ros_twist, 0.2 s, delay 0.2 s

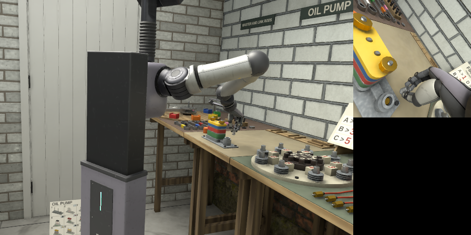R 456 -205 931, 1 0 -100, 95 -32 1, 9, tips 13 27 104, 20 48 105, 6 48 105, -8 35 48. Base. Camera -843 -846 1203, 79 60 -16, 61 -79 6

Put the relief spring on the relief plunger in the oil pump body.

twist: {linear: {x: -0.009, y: 0.002, z: -0.013}, angular: {x: 0.00, y: 0.00, z: 0.00}}
gripper: {position: 0.000}
thumb: {thumb_x: 0.000, thumb_y: 0.000, thumb_z: 0.000}
index: {index_x: 0.000, index_y: 0.000, index_z: 0.000}
middle: {middle_x: 0.000, middle_y: 0.000, middle_z: 0.000}
ring: {ring_x: 0.000, ring_y: 0.000, ring_z: 0.000}
cmd_vel: {linear: {x: 0.000, y: 0.000}, angular: {z: 0.00}}
